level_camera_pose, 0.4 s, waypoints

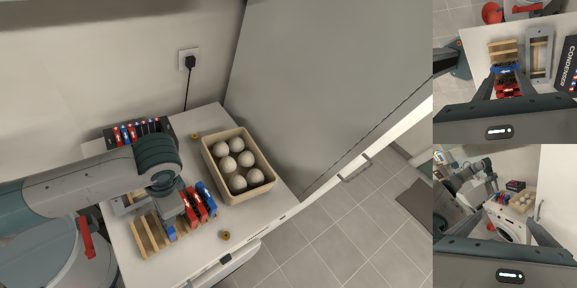R 570 359 143, -88 43 20, 36 34 87, 128. L -55 575 198, 0 100 0, -54 0 84, 56. Base. Camera 701, 11 79 60, 99 -14 0
R643590286412543520536534587128 L486644300500600500446500584056 B500500500

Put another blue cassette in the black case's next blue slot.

L486652300
